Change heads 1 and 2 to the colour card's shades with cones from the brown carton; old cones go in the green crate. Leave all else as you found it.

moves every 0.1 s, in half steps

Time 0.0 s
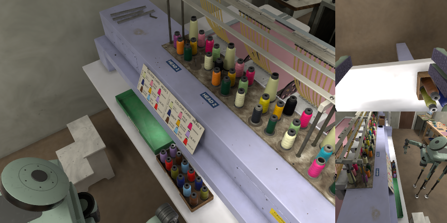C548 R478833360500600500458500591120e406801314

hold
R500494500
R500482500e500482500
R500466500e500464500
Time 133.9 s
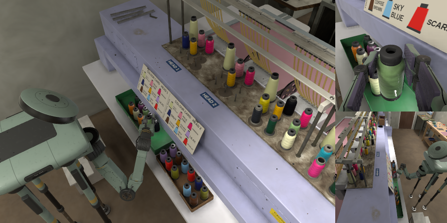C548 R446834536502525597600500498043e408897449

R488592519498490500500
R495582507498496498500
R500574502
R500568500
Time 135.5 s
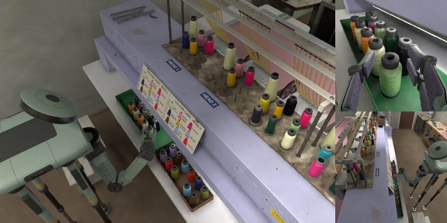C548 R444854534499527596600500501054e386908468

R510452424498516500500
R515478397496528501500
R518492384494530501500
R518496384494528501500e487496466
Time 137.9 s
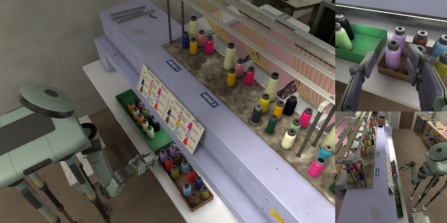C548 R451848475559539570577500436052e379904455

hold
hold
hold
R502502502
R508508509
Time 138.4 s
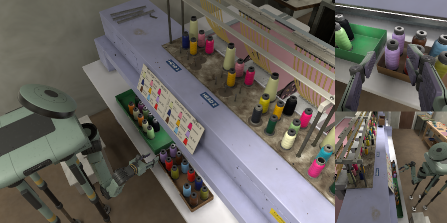C548 R451848475559539570577500436052e379904455

R516516517500502500500
R524528528500504500500
R533536538500504500500
R537538539500504500500
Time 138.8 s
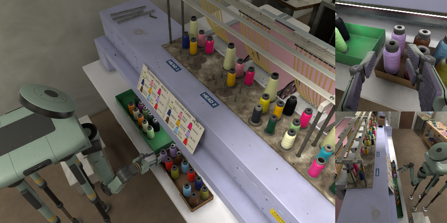C548 R456854481560539569575500434052e378907463

R537538539500506500500
R534530536500506500500
R530526534500506500500
R526520527500506500500
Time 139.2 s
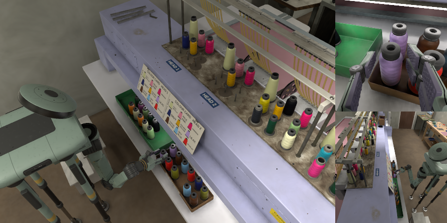C548 R464861489563539567573500432052e376909474

R521514522500506500500
R511506512
hold
hold
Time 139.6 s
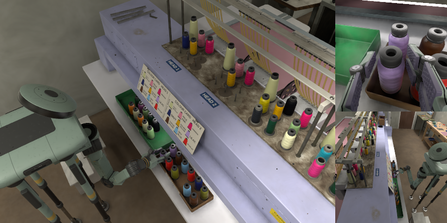C548 R466863492564539566571500430052e376909477

R500500500500500500468
hold
hold
hold
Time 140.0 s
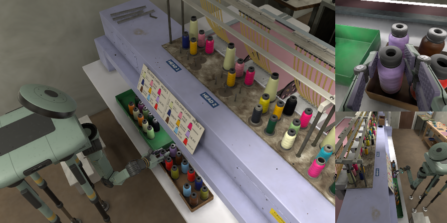C548 R466863492564539566571500430043e376909477

hold
hold
R500498500
R500482500500498500500
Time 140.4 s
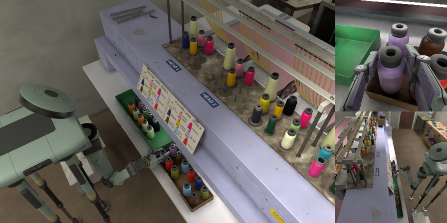C548 R466863492564539566571500430043e376909476

R500462500500496500500
R498440498500494500500
R493422495500490498500
R486412491502490498500e553456386
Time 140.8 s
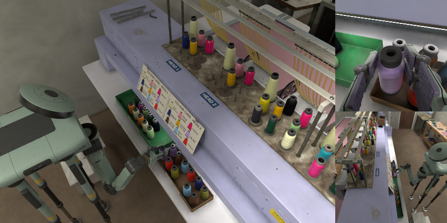C548 R466851492561540568575500433043e385905460

R481410488502492500500e548448391
R483434489e533458427
R489456494502500500500
R495480497
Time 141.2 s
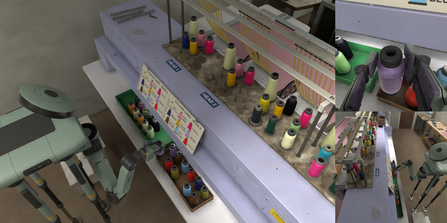C548 R462836489559539570577500436043e393895442

hold
hold
hold
R501486506500498500500
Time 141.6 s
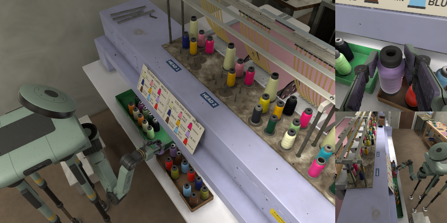C548 R462835489559539571576500436043e393895442

R501468516500496498500
R503438532
R504412546502502500500
R504396554502506500500
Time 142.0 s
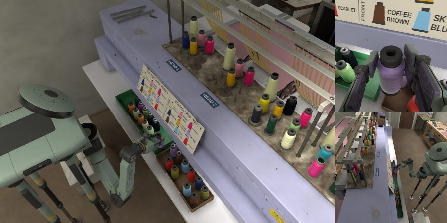C548 R463822496559539571577500436043e405884432

R504390556502510498500
R504390556503510497500
R504388558503510497500
R504388558503508497500
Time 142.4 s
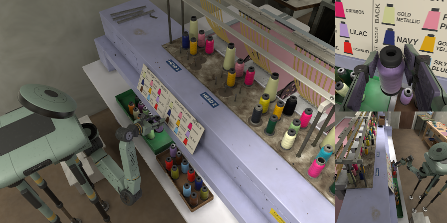C548 R464798508564538567572500431043e425854424

R507388560503508497500
R507388560503510497500
R506390558502510498500
R506392558501512496500
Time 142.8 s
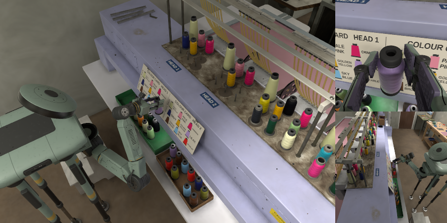C548 R465774521569537562567500426043e439822429

R509392561503512495500
R514396566503512497500e519382561
R521404571502514498500e513390571
R531414579502514498500
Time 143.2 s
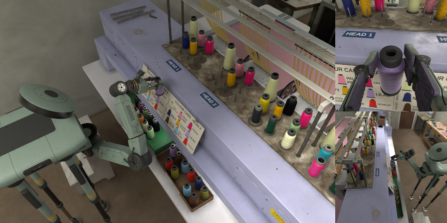C548 R468751536575536556560500420043e443794442

R541424585503514495500
R552436589503516495500
R559450594501516496500e501440592
R566462596502514498500e514468612
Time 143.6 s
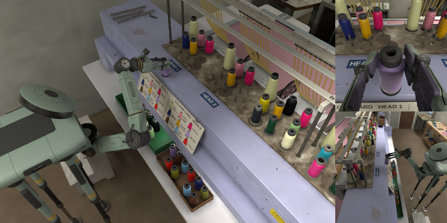C548 R479736556581535547550500413043e443776461

R570476597502514498500e521496626
R576484598501514496500e515506628
R577492592501512496500e504508616
R582496578501510496500e497504593
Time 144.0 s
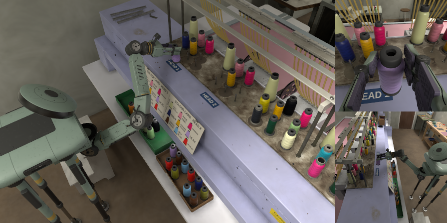C548 R494731577586534539541500409043e445774489

R585500564502506498500e491498572
R586504547e492502557
R586508537500500498500
R589508534
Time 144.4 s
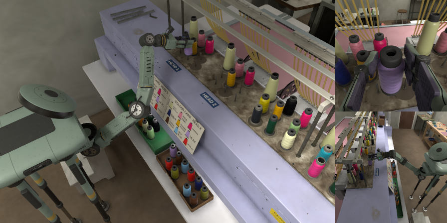C548 R512731589587533536538501408043e442773503

R585508533
R569508528
R551508520
R529506510
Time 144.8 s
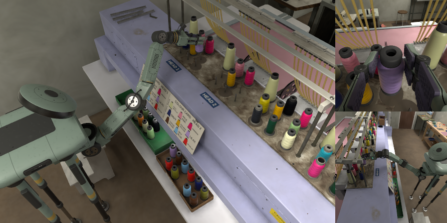C548 R527732595587533536538501408043e436771516

hold
hold
hold
hold
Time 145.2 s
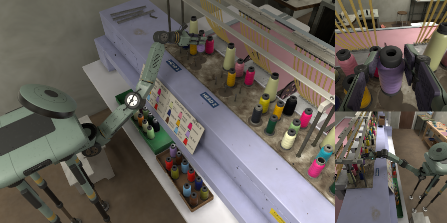C548 R528732595587533536538500408043e435771516

hold
hold
R502502502
hold
hold
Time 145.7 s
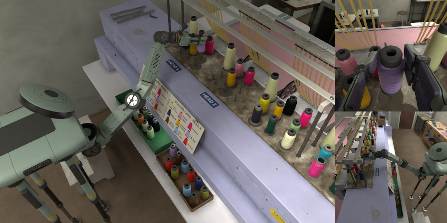C548 R529732595587533536538500408043e435771517

hold
R500516500500500502500
R502536500499500504500
R506550501497500505500
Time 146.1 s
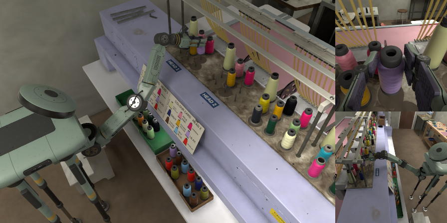C548 R529737595587534536538500408043e438774515

R505556503497500507500
R504552501497500507500
R502540502
R502528500499500504500
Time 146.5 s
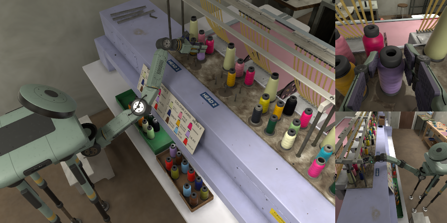C548 R530748596586538535538500408043e443779511

R500518500498500502514
R500510500
hold
hold
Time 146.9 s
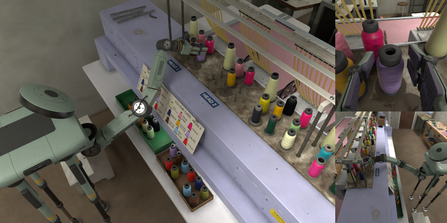C548 R530750596585539535538500408057e444781510

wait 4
R500498500
hold
hold
hold
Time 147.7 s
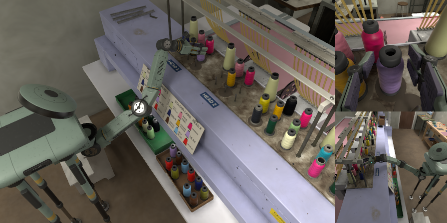C548 R530749596585539535538500408057e443780511

R484490493
R466480485
R447468474
R435466463500500502497e508492459
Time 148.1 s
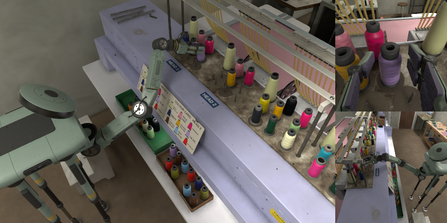C548 R523745592585538535538500408057e444779506

R435478436e517504435
R440494411500498500500
R446506393
R450508390
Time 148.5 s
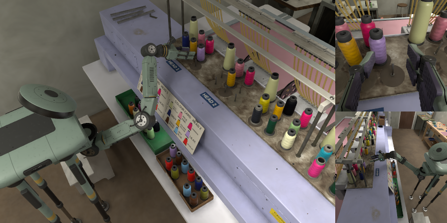C548 R509742575585537536539500408054e449782487

R450510390498498502500
R449510388
R451510388500498500500e500534412
R451512388
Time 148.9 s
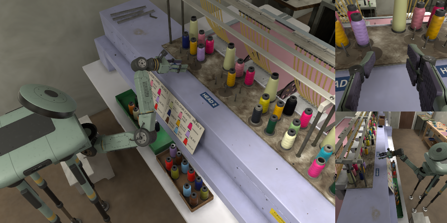C548 R498744551585537538541500409054e450788466

R454518389498498502500
R455524387498498502500e473528395
R462534388500498500500e464536389
R466544391e452544383
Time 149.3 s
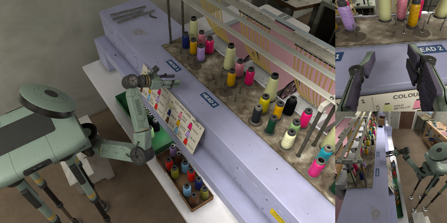C548 R488749526585536539542500409054e445796444

R473556395498498502500e451558394
R478566396498496502500
R485576403
R493582411500498502500
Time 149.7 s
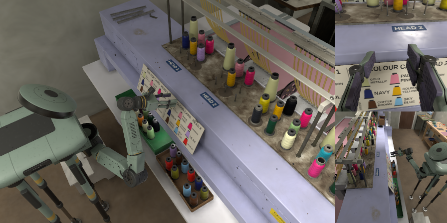C548 R483763504584536541544500410054e435813424

R496588415500498500500
R500594416500498500500
R501596418
R502594422500498502500
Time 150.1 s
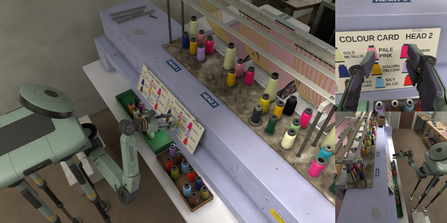C548 R483783486584535542545500411054e423840415

R502594422500498500500
R501594420500498500500
R499592420
R500592422500498500500
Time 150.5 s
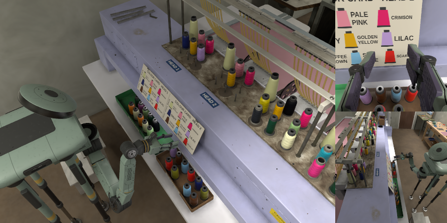C548 R483803469583534544546500411054e406866417

R499594420
R499592420
R499594418498498502500
R497590421500498500500
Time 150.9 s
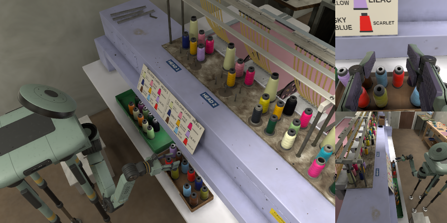C548 R482824451583533545548500412054e392885426

R497592419500498500500
R497590421
R498588423500498500500
R499580427
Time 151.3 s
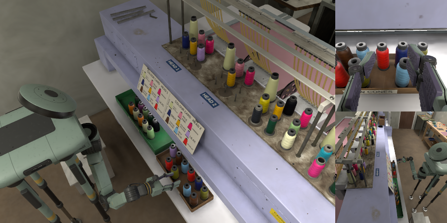C548 R482844434582532547549500413054e383894435

R498560445
R498542464
R499520484
hold
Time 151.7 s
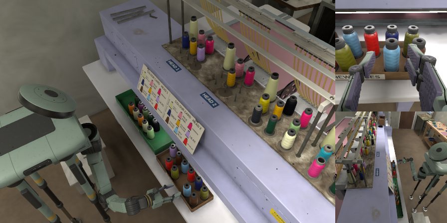C548 R482854425582532547550500413054e381896438

R500500500
hold
R502500502
R514508507
R528516515
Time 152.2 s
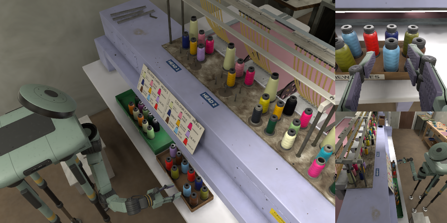C548 R483854425582532547549500413054e381896438

R541524522
R551528526
R553528529
R549526528500500500500
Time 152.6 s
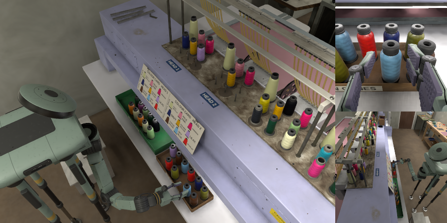C548 R493860431582532547550500413054e384897441

R537518521
R530512516
R516506509
R505502503
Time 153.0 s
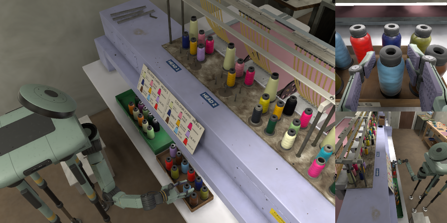C548 R500863435582532547550500413054e387897442

hold
R500500500500500500466
hold
hold
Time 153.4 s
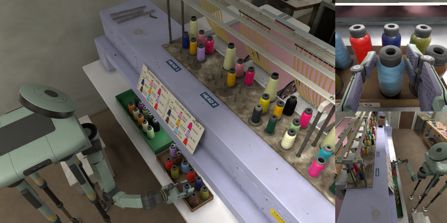C548 R500863435582532547550500413047e386897442

hold
hold
hold
hold
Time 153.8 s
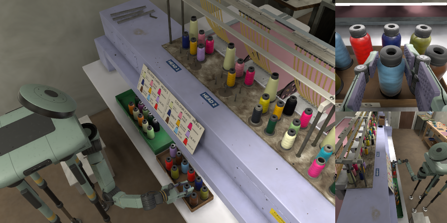C548 R500863435582532547550500413042e386897442

hold
R500498500
R500482500
R498462500
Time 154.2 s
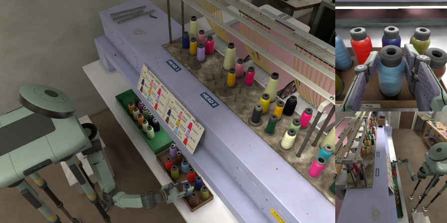C548 R500860435582532547550500413042e387897441

R496440499
R495424497
R488414492
R481414490
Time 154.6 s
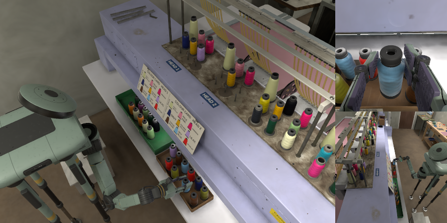C548 R498844434582533547550500413042e391890433

R483430489
R488452492
R495478497
hold
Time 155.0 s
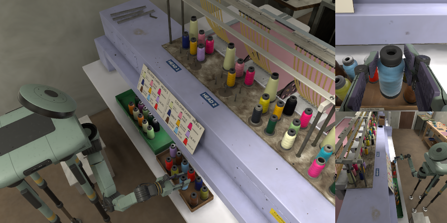C548 R495835432582533547550500413042e393885427

hold
hold
R497486513
R494470528
R488448550
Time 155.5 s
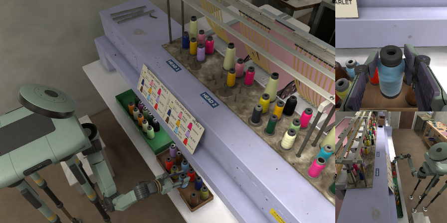C548 R495832435582532547550500413042e394884426

R486432568
R484420579
R483416583500500500500
R484414585
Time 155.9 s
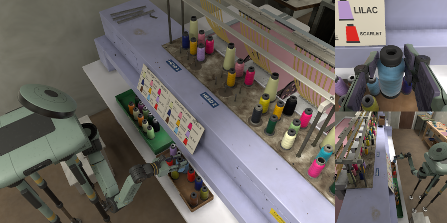C548 R491815452582533546549500413042e401876421

R483414583
R483414583502502498500
R481414584
R482414586
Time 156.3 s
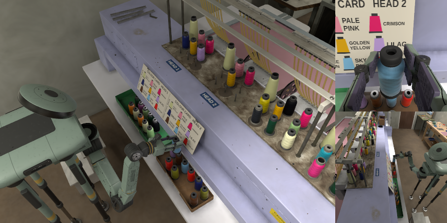C548 R488797470583533545548500412042e412860416

R482414586500500500500
R483416583
R483416581
R483414583
